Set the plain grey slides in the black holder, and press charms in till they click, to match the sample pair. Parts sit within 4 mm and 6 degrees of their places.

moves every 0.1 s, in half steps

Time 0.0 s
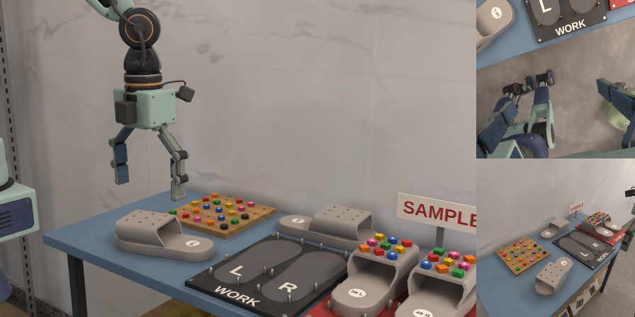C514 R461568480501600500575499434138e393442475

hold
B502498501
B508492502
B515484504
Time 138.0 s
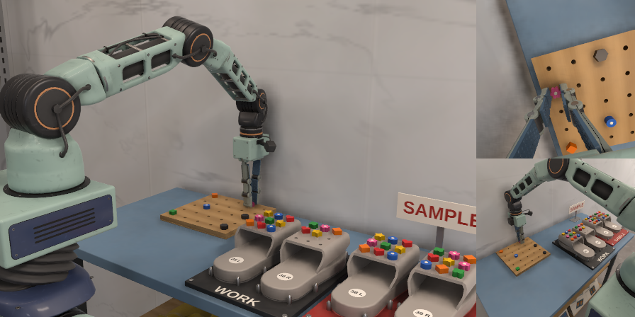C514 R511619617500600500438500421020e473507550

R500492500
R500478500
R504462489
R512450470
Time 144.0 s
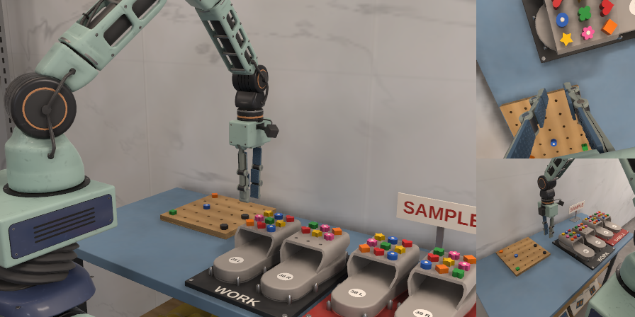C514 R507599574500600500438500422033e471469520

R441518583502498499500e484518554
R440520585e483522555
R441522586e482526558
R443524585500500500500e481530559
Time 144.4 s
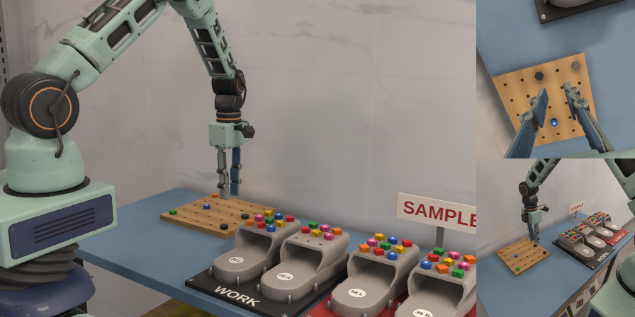C514 R494604593500600500438500421033e467474532

R443526585e478534559
R443526582e478536556
R450528571
R458528560
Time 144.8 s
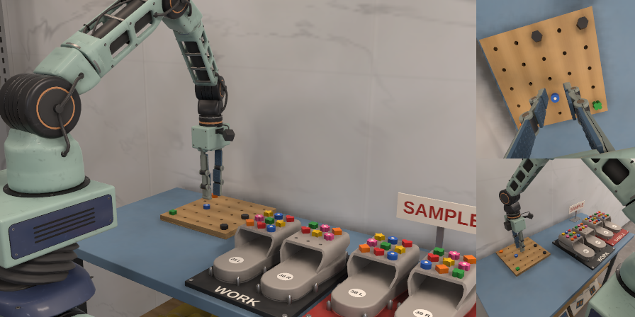C514 R483609608500600499438499421033e462482545

R473524540
R483520524
R495510509
hold
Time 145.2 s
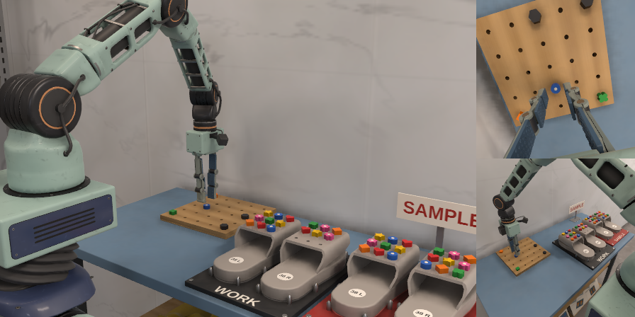C514 R479613614500600500438500421033e460487550

R500500500
hold
hold
hold
R500514500
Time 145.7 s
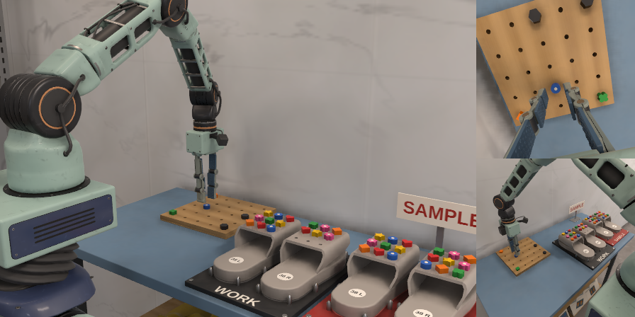C514 R479613614500600500438500421033e460486550

R500526500
R500528500
R500518500
R500510500
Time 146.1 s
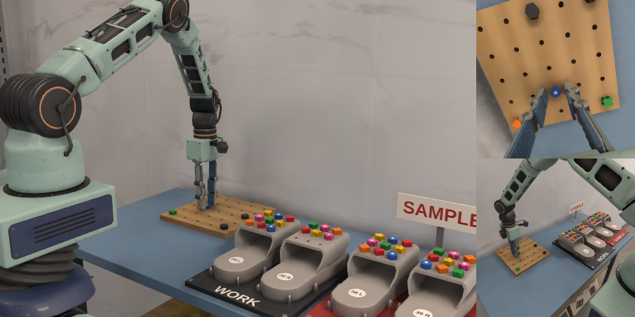C514 R479618614500600500438500421033e461489551

hold
hold
R500500500500500500476
hold
hold
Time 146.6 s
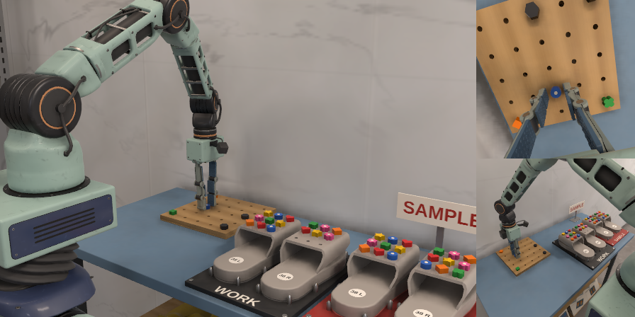C514 R479619614500600500438500421027e461490552

hold
hold
hold
R500496500
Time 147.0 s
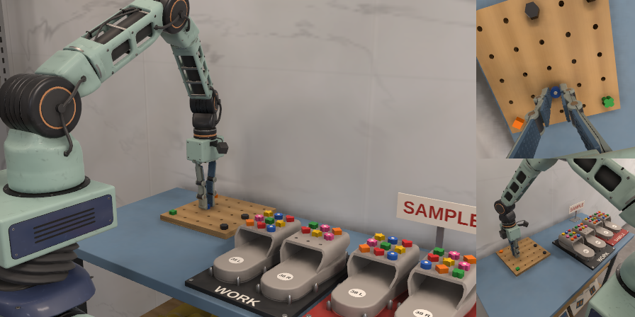C514 R479619614500600500438500421018e461490552

R500484500
R502470496
R509456480
R520450461
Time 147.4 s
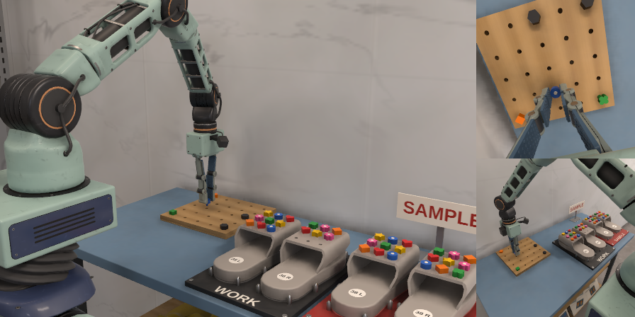C514 R480613612500600500438500421018e460485549

R534450437
R543458419e521450437
R548464410e524456432
R550468406
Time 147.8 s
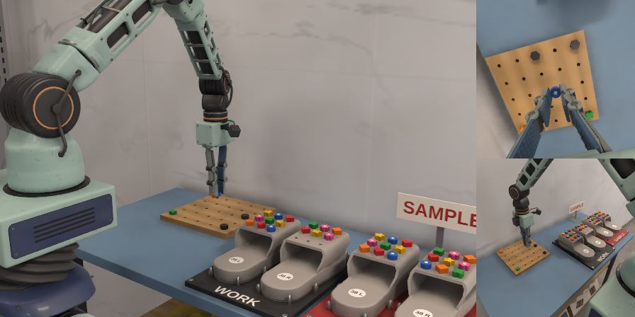C514 R489603596500600501438501421018e464474536

R550474406
R550478409
R551480405
R551480405
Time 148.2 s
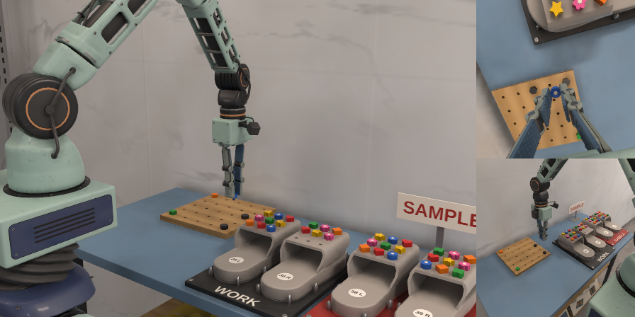C514 R500598576500600500438501421018e466467522

R550482406e514480437
R550484406498502501500
R551486405
R552488402
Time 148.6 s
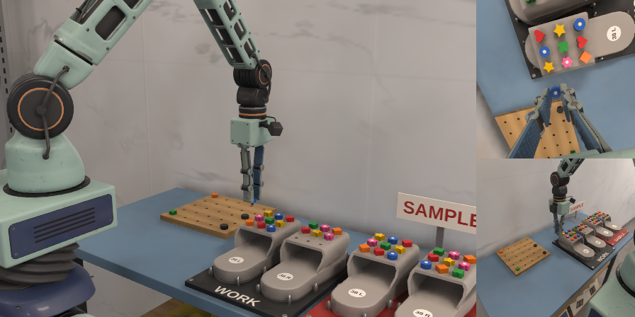C514 R511594555500600500438500422018e468463509

R550490406
R551492405
R551494405
R551496407e514504445
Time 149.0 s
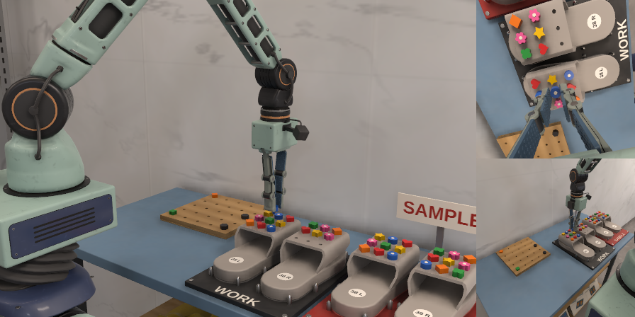C514 R522593534500600500438500422018e470462498

R544500418e517508451
R539506427e514510463
R525512451e512510480
R516512472e510508490
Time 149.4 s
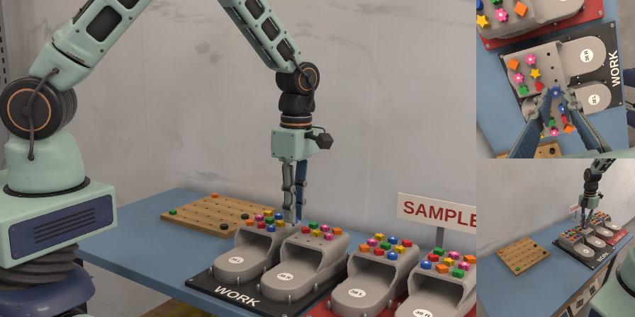C514 R530594519500600500438500422018e474464489

R508508488e506504498
Re503502500
hold
hold
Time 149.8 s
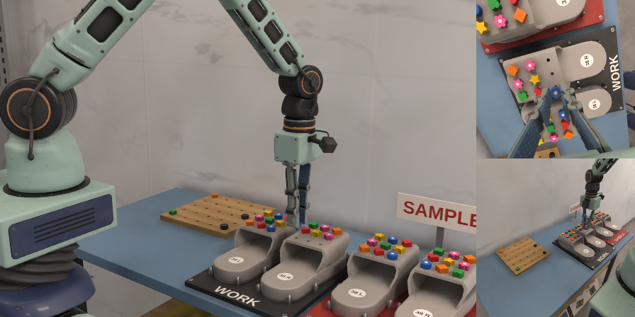C514 R531595517500600500438500422018e474464489

hold
R499512498
R497524500
R497524500
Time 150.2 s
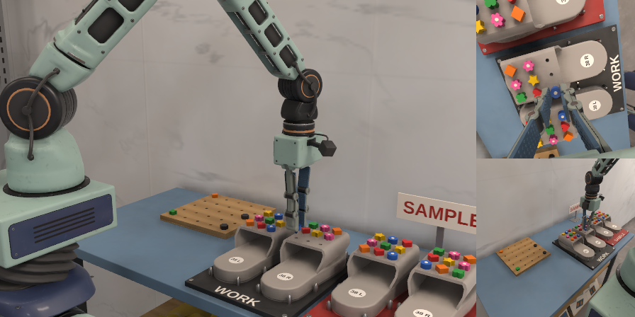C514 R531597517500600500438500422018e476465489

R500518500
R500518500
R501520502
R500518500
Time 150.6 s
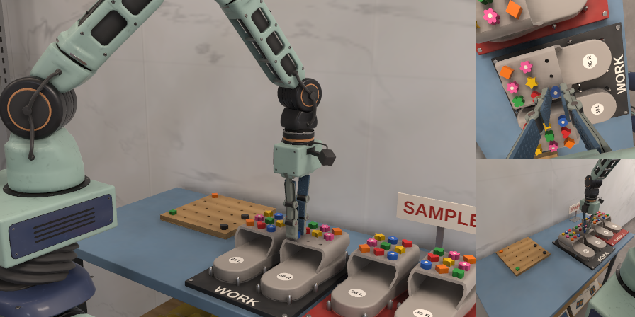C514 R531601517500600500438500422018e477467490

R500516500
R500516500
R500516500501500502500
hold
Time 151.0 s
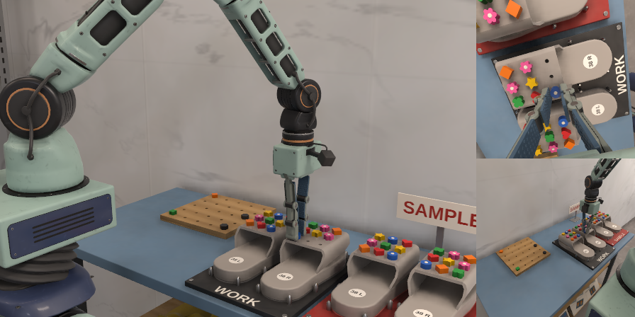C514 R531601517501600500438500422018e478467490

hold
R500510500
R500502500498500501510
R500502500500500500505
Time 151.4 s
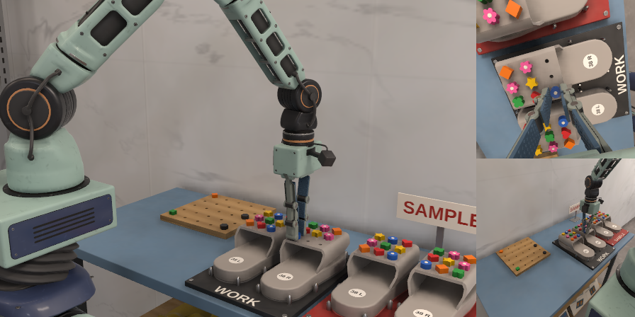C514 R531601517500600500438500422018e477467490

hold
hold
R498496501
R498482504
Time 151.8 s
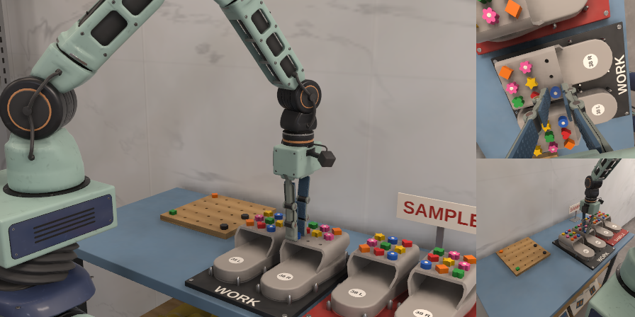C514 R531602517501600500438500422024e477467490

R496468511500500500509
R486466537
R474476567
R468486590
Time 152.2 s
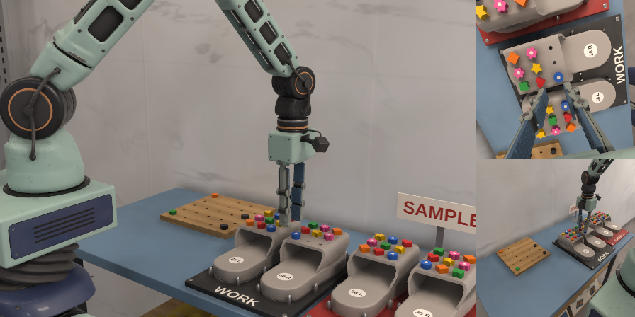C514 R528595525501600500438501422033e473464493

R462496603
R460504604e496506552
R459508602e499512550
R459510605
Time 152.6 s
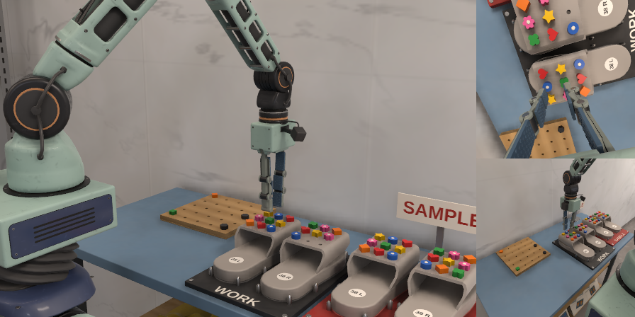C514 R520595547500600500438500422033e472465505

R460512604
R462512603
R462514603
R460516604
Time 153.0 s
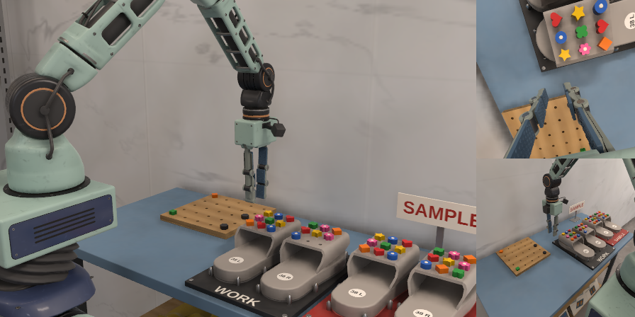C514 R512597567500600500438500422033e471469519

R459518605
R460518604e495536561
R462520603e495540561
R464520601e489542563
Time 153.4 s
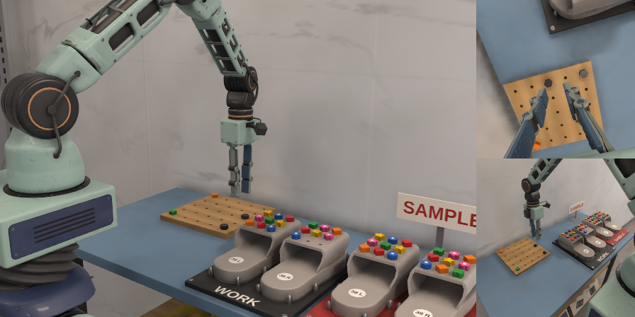C514 R502602592500600500438500422033e469477533

R460520604502498499500e485546564
R460522604e482552563
R462522603e480558565
R462524603e477564564
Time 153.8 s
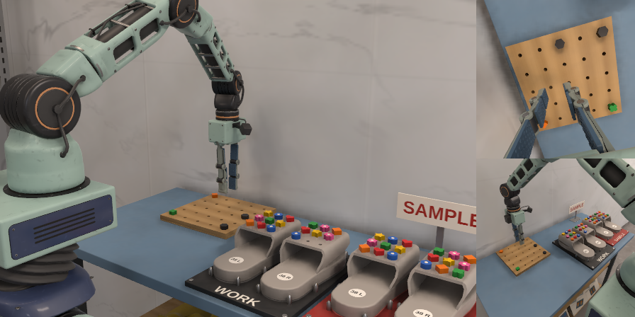C514 R493606615500600500438499421033e465489547

R461524598e475568561
R465524587502500499500e474568554
R471520575
R480516555
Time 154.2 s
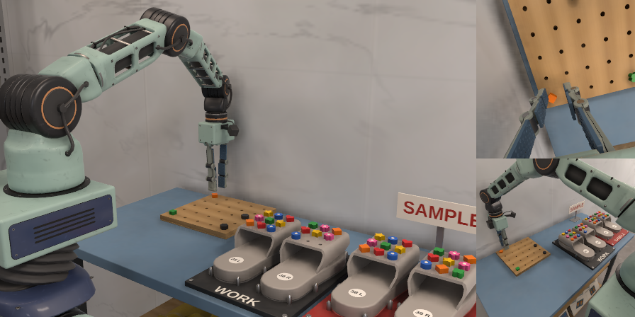C514 R486611634500600499438499421033e460504559

R488514536
R495508517
hold
hold
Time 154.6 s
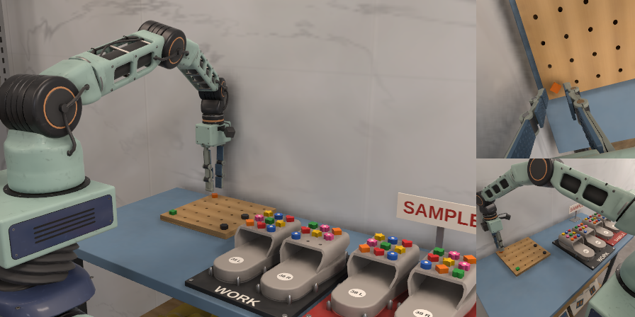C514 R484613639500600500438500422033e458509562

hold
R502514499
R502528499
R500528500
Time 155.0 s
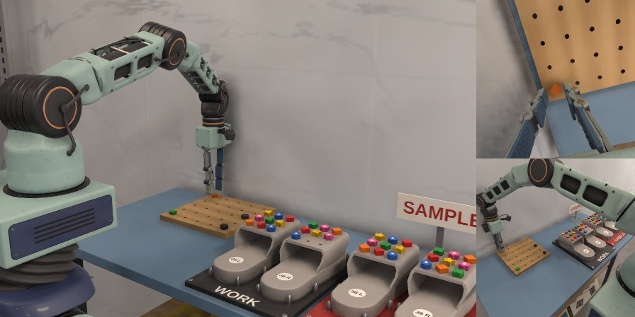C514 R484616638500600500438500422033e458510562

R500520500
R500508500
hold
hold
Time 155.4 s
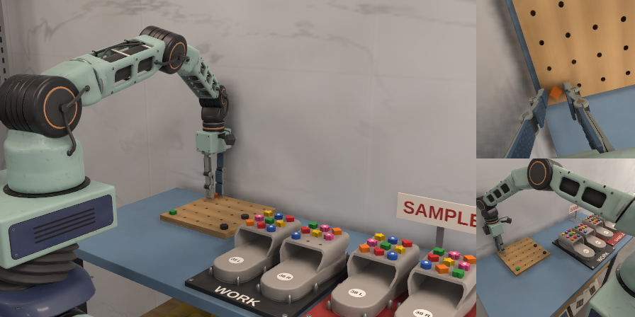C514 R484619638500600500438500421033e458512563

R500500500500500500480
hold
hold
hold
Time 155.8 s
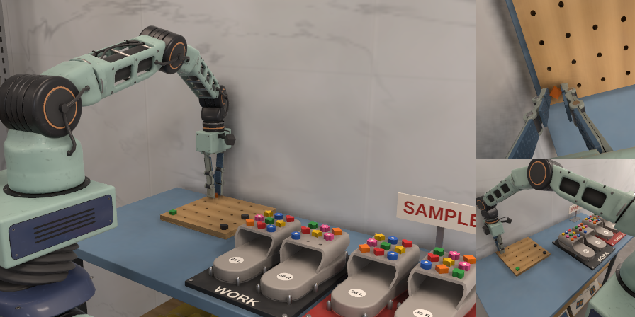C514 R484619638500600500438500422023e458512563

hold
hold
R500498500
R500484500
R500470497
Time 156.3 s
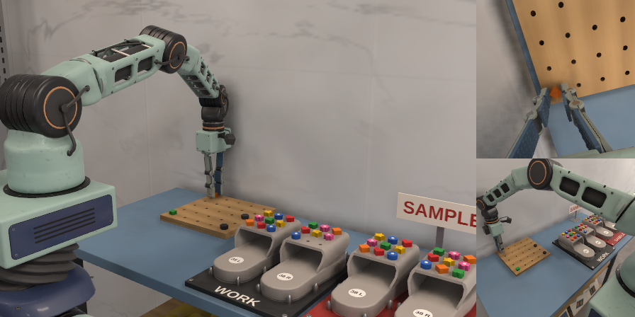C514 R484617638500600500438500421022e458511563

R509456480
R519452454
R530454429
R537460411
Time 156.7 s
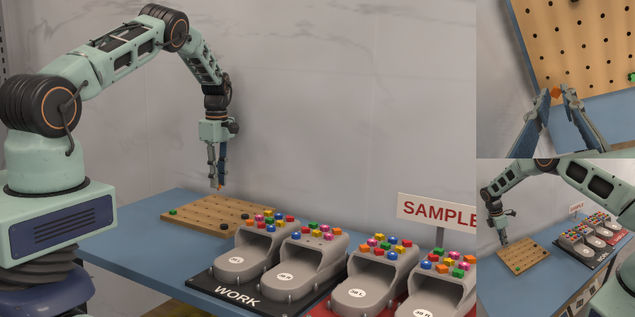C514 R487609632501600501438501421022e461497556

R541468401e533428435
R542472399e531438434
R541476401
R541478398
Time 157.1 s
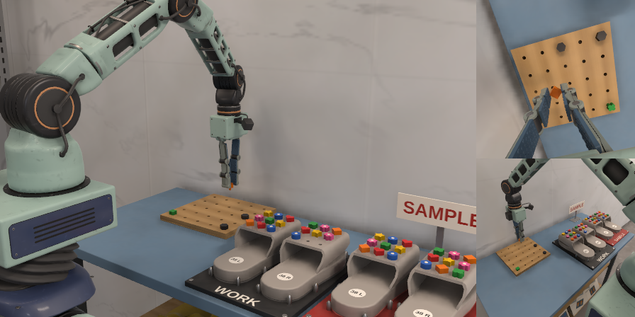C514 R497602608500600501438501421022e466482541

R541480398
R542482399
R544484398
R542484399e517470435
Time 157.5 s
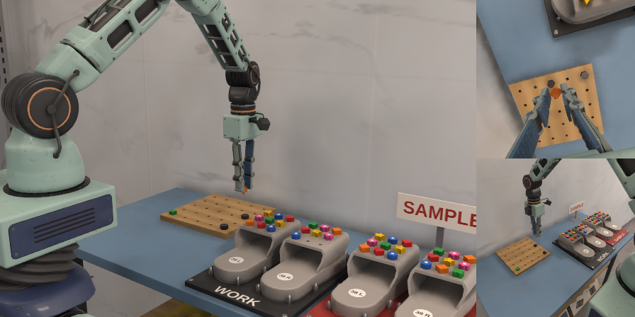C514 R506598586501600501438501421022e469473528

R542486399498502501500
R542486399
R541488398498500501500
R542490399
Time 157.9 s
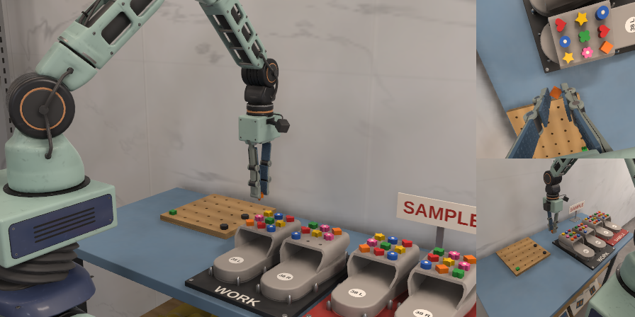C514 R515595564500600501438501422022e471467514

R542492399
R542490399
R539492399e509492441
R542494396
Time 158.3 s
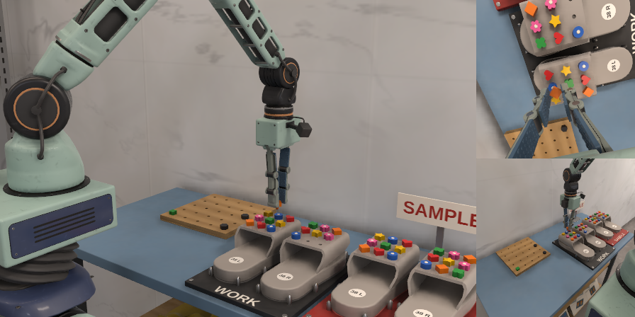C514 R525593542500600500438501422022e473464502

R542498396
R542500399
R537502411
R531506426
